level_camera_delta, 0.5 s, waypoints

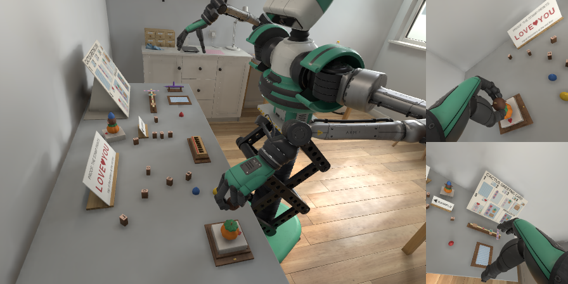R -76 244 1181, -1 100 0, -100 -1 -1, 96, tips 15 -12 123, 21 106 124, 4 106 125, -13 107 122, -28 104 102. L 94 425 408, -1 100 1, 93 1 36, 25, tips 16 -27 124, 24 -66 125, 7 -68 125, -10 -43 56, -22 -41 51. Base. Camera 550, 6 54 84, 99 -10 0

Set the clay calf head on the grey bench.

R500500500 L504505479499487500485t503487497i499507498m499506498r500500500l500500500 B500500500
